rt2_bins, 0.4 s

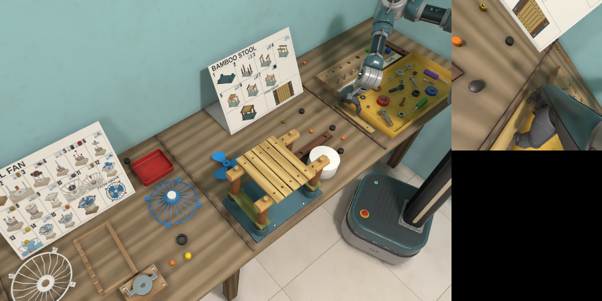R 394 42 33, -35 -6 -93, 88 -36 -31, 45, tips 15 5 124, 14 86 124, 6 43 74, -10 40 66, -21 39 60. Base. Camera 321 1265 1181, 29 -53 -80, -87 -49 0

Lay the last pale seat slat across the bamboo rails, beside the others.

0 156 112 128 128 128 128 125 128 128 128 128 129 128 128 128 128 128 128 128 128 128 128 128 128 128
